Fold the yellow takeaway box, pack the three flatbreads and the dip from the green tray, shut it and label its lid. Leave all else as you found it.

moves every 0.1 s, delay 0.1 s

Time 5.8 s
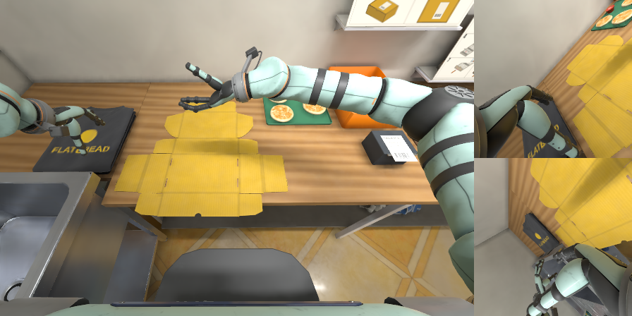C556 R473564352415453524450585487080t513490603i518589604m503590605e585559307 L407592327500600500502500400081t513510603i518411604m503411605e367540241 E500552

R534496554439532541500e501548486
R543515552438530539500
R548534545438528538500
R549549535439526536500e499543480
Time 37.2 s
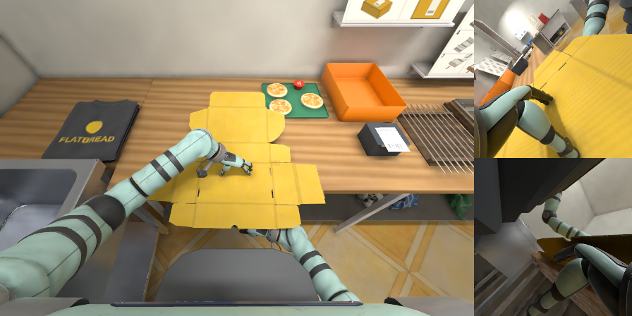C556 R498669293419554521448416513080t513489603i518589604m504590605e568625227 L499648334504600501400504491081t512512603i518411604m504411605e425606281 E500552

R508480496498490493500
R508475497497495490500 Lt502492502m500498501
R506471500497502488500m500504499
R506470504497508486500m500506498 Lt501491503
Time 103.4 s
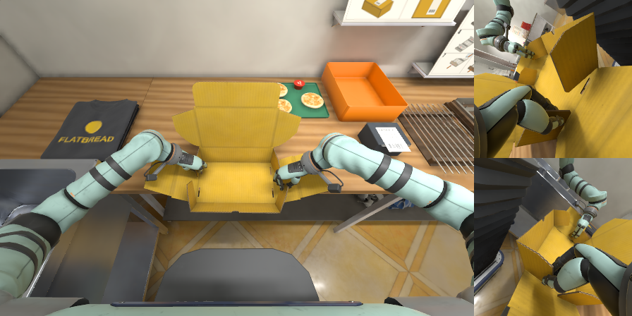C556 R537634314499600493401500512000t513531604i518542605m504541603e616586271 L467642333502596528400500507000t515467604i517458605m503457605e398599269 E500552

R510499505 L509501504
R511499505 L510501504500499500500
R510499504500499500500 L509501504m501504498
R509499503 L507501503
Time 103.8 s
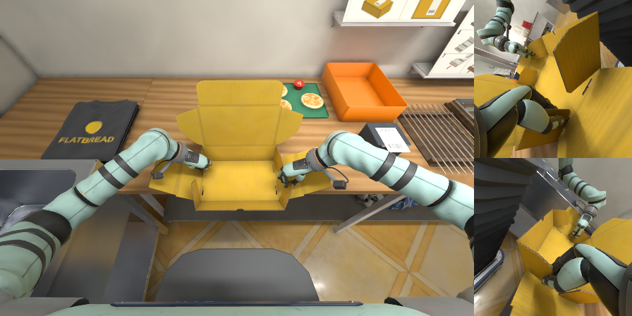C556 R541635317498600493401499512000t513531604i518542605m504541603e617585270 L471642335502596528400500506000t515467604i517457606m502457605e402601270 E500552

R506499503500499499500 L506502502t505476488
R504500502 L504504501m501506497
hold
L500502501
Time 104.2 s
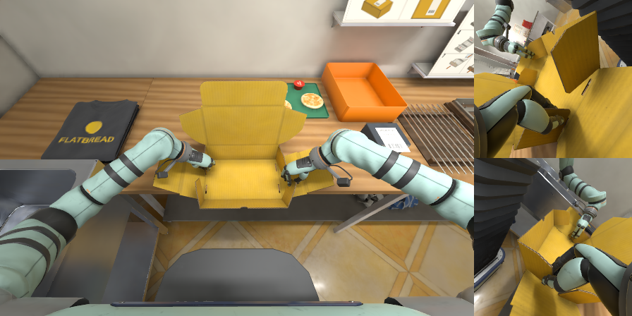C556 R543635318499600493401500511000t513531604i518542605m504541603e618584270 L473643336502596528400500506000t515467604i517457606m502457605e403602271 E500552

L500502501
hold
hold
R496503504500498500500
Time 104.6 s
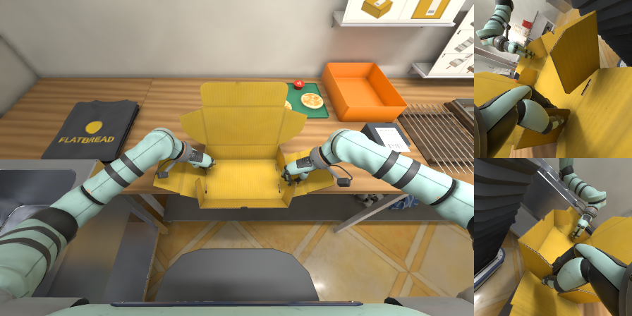C556 R543635318499600493401500511000t513531604i518542605m504541603e618584270 L473643336502596528400500506000t515467604i517457606m502457605e403602272 E500552

R491506510500496500500 L499502500501499500500t504476488i498518491
R490509511500494499500 L497502499506499500500
R491511510500493499500 L495502498511498500500
R492512509500493500500t503526488m500495497 L495502498514498500500
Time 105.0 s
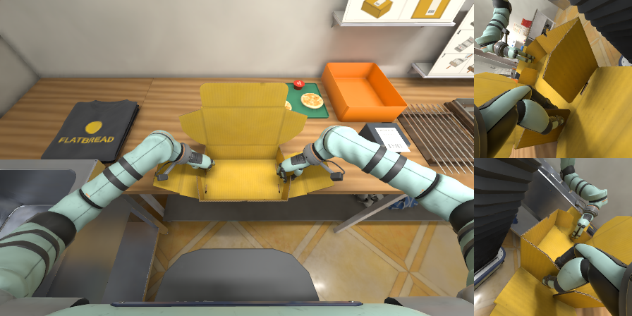C556 R539638323500600492400500503000t513531604i518541605m504541603e612587275 L472643336502593536400500504000t514467604i518457606m502457606e402603267 E500552

R493512508500494500500 L497502497514498499500t504477488i497516492
R496508504 L501502497513497500500
L505502498512495500500m502508496
Ri497481490m502494496 L509501499510492500500i497514493m502508495
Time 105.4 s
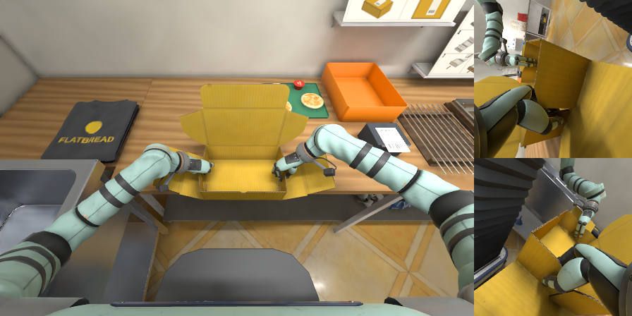C556 R538642325500600492400500498000t513531604i518541605m502541603e609589278 L472643335500584554400500500000t514467604i520458605m502456606e403608259 E500552

R500500499 L511501499508490501500
L510502499509491501500m501509495
R500500499501499500500 L508501499510493501500t504477489i498518492
L504501499507496501500i498519491m500509495
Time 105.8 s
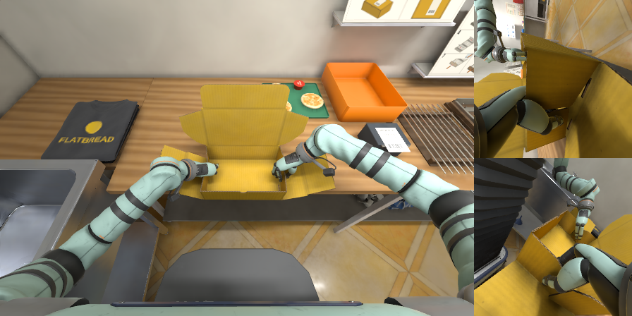C556 R538642325500600492400500498000t513531604i518541605m505541603e608589278 L476644336492577564401500487000t514466603i517456606m504457606e410615251 E500552

hold
Li498518491
Li497516492m501506496
hold
Rt502520492i498486493m499495497
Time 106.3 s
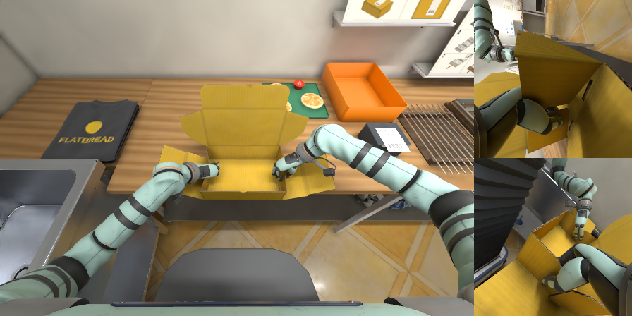C556 R538642325500600492400500497000t513531604i518541605m505541603e608589278 L476644336491575565401500486000t514467604i518457606m502457605e411616250 E500552

Rt500507498i499495498m500499499 L500500500
Rt500499500i500501500m500501500
Rt500499500
Rt500498500i500502501m500502500
Rt500498499m501503500 Lt503477489
Rt500495499i500507500m501507500
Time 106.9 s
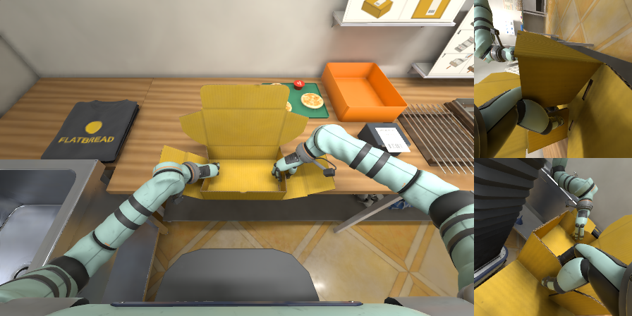C556 R538642325500600492400500497002t513528605i518544606m505543603e608589278 L476644336491575565401500486000t514467604i518457606m502457605e411616250 E500552

Rt500490500i500514500m500513502
Rt500486500i500518500m499515501
Rt500483500i500521499m498516501
Rt500482500i500520499m498518501
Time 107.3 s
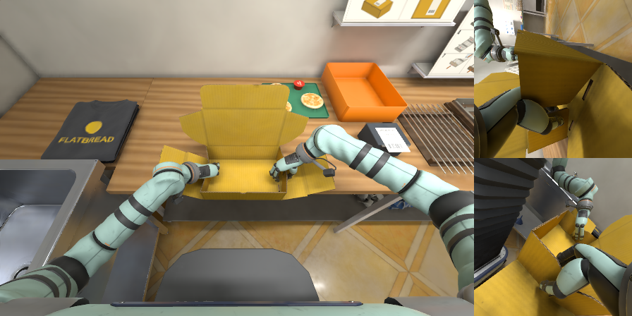C556 R538642325500600493400500497026t513518604i518558606m505556605e608589278 L476644336491575565401500486000t514467604i518457606m502457605e411616250 E500552

Rt500481500i500519499m499520501
Rt500482500i500519500m499523500
Rt500485499i500516499m500520500
hold
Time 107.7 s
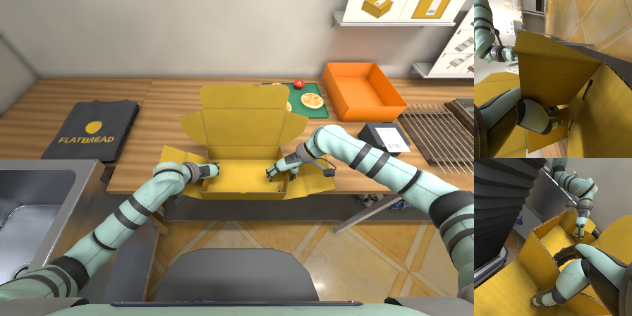C556 R538642325500600493400500497072t513496605i518582606m504580606e608589278 L476644336491575565401500486000t514467604i518457606m502457605e411616250 E500552

Ri500505499
hold
Lt502477489i497517492
hold
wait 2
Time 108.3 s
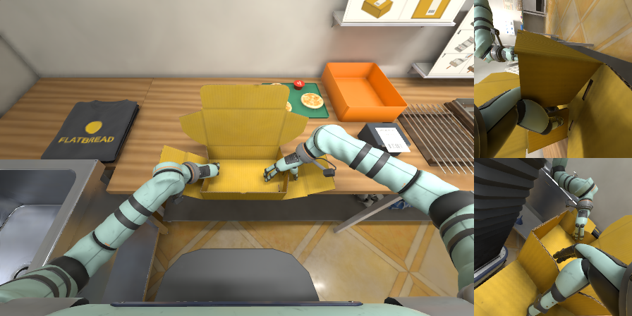C556 R538642325500600493400500497080t513490603i518590604m504589606e608589278 L476644336491575565401500486000t514467604i519457606m502457605e411616250 E500552

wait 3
L500500500500500500500
Lt502477489m502507496
R500498499
hold
R500497500
R500494499 Lm501508495
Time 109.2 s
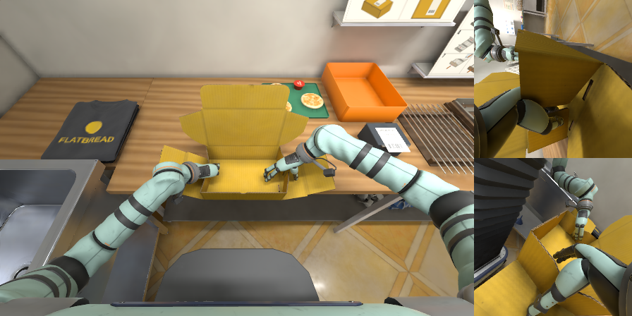C556 R538642325500600493400500497080t513490603i518590604m504589606e608589278 L476643336491575565401500486000t514467604i519457606m503457605e411616250 E500552

R500489498
R500480496500501500500
R500471491501502501500
R502468482502506503500
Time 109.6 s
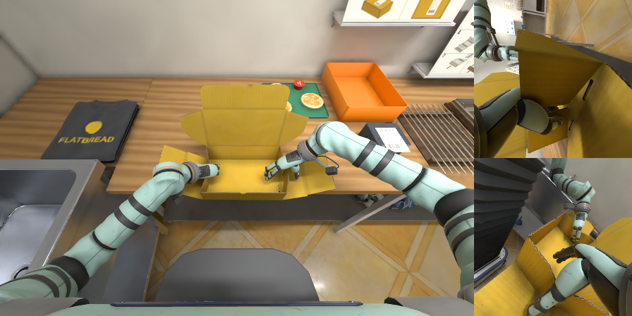C556 R538635324500600493400500498080t513490603i518590604m504589606e612585277 L476643336491575565401500486000t514467604i519457606m505457605e411616250 E500552

R506470473504510506500
R516479463505513509500
R527490457505514512500e535493431
R537502458505513515500
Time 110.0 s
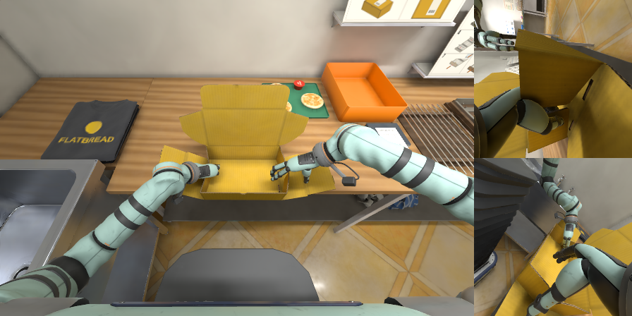C556 R543625312489599501402489514080t513490603i518590604m504590606e626580257 L476643336491575565401500486000t514467604i519457606m505457605e411616250 E500552

R544512462505513516500
R546519468504515515500
R544525473504517513500
R541532481505521511500
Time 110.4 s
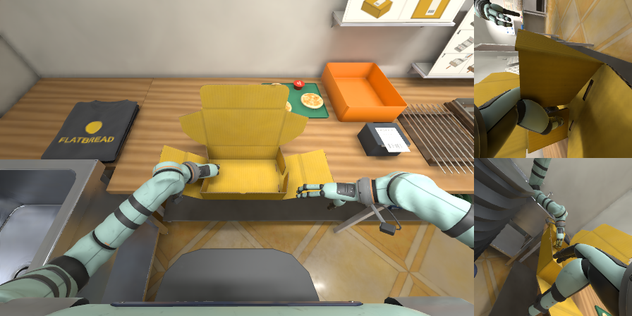C556 R561630297468594512412466533080t513490603i518590604m504590606e630578223 L476643336491575565401500486000t514467604i519457606m505457605e410616251 E500552

R537537488506523510500
R530542495508520512500
R522542500509515512500
R511527501506508508500
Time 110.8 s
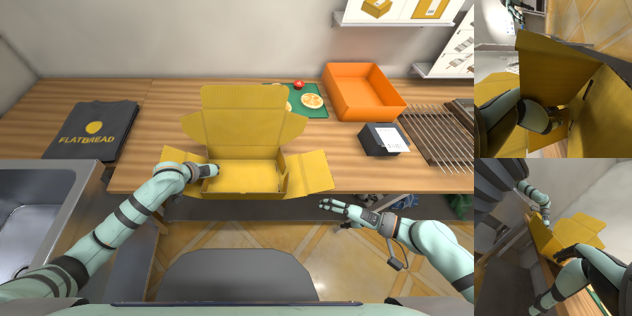C556 R575646294457584532433446551080t513490603i518590604m504590606e614597204 L476643336491575565401500486000t514467604i519457606m505457605e411616251 E500552

hold
R500501499
R500500499500501499500
hold
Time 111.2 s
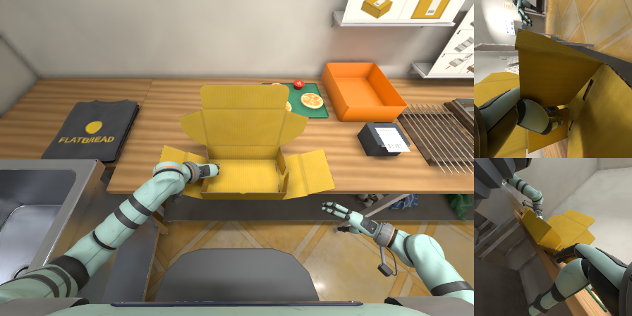C556 R577651295455581537438441552080t513490603i518590604m504590606e611599203 L476643336491575565401500486000t514467604i519457606m505457605e411616251 E500552

R499499501
R499501512501500501500
R500504524502500503500
R499501528502500503500
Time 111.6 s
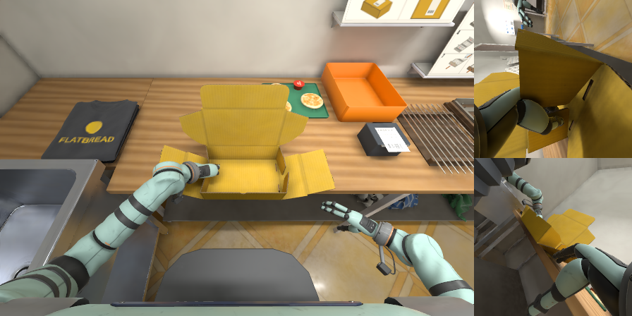C556 R576652299454580538439440552080t513490603i518590604m504590606e610602208 L476644336491575565401500486000t514467604i519457606m505457605e411616251 E500552

R498496526503500502500
R495488522504500503500
R491480518505500505500
R487473514506500507500
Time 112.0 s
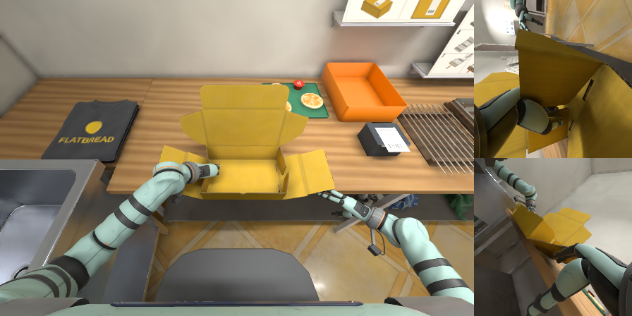C556 R575649309449576542442434548080t513490603i518590604m504589606e609606215 L476643336491575565401500486000t514467604i519457606m505458605e411616251 E500552

R484468512506499507500e501501505
R486467510503495504500 L499503500t503477489m499509495
R489468509501490501500 L500505501501501500500
R491471510500485500500 L500506503
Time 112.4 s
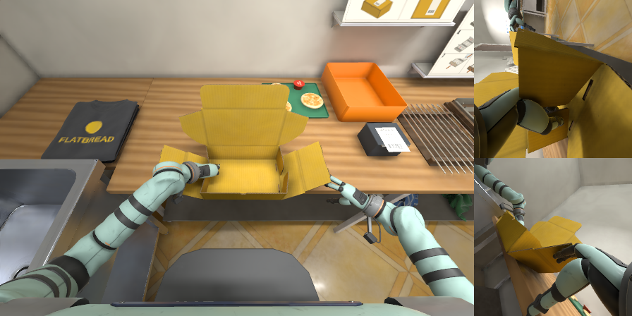C556 R569636315442569543445428541080t513490603i518589604m504589606e612604220 L476644336491575565401500486000t514467604i519457606m505458605e411616251 E500552

R492474511499481499500e513493534 L499507503502501501500m499508496
R491477512499479498500 L498509504
R490480512499480498500e507493540 L497510504502501501500t501476488i497518491
R493487508499487499500e502496525
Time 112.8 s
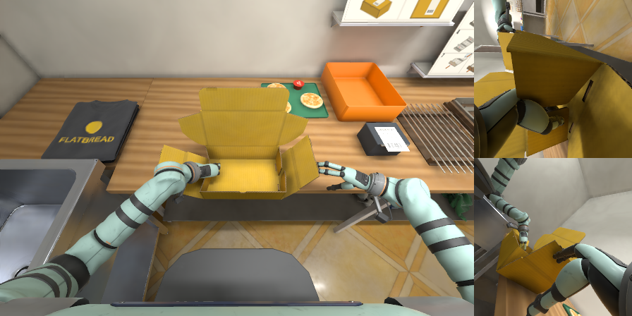C556 R564625319433570524434429524080t513490603i518589604m504589606e616601237 L477644337491575566401500487000t515467604i519457606m502459604e410616253 E500552

Ri500501500 L495509504
R498498501 L495508503
hold
R498498501i500501500
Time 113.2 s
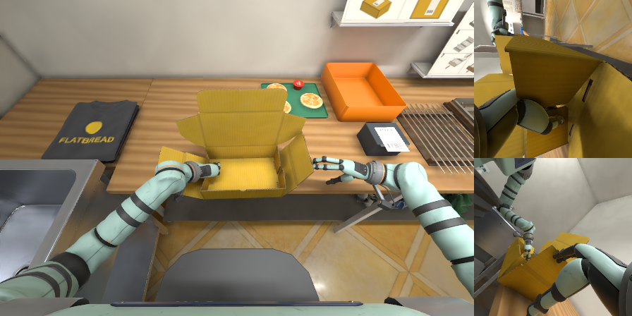C556 R563623320432571519432429520080t513490603i518588604m504589606e616600239 L476645337491575565401499487000t515466603i518456606m502459604e410616253 E500552

hold
R491497503500498500500
R480495508500495500500
R472493512500493500500
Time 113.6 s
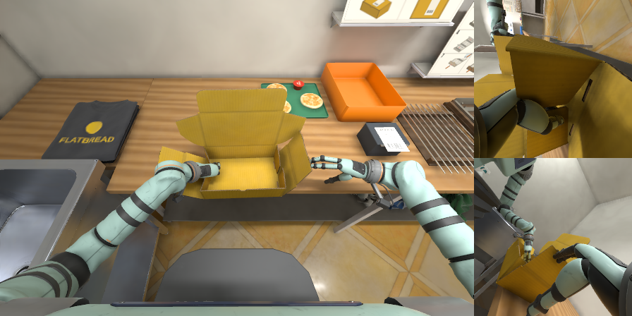C556 R560622321431571517432429517080t513490603i518589604m504589606e615601242 L476645337491575565401499487000t515466603i518456606m502459604e410616253 E500552

R469493512500493499500i500501500
R469496510500494499500
R469499508500495500500
R471504506500497500500i500502500
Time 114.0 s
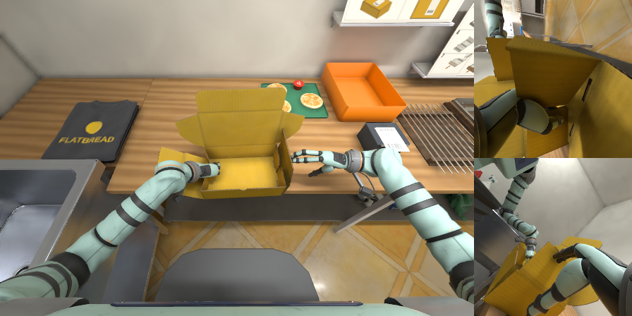C556 R547621325430571510430429510080t513490603i518589604m504589606e611603251 L476645337491575565401499487000t515466603i518456606m502459604e410616253 E500552

R472510503500498500500
R474516502500498499500i500501500m499500500
R478521502500498497500m499500500
R483525502499497495500m499499500
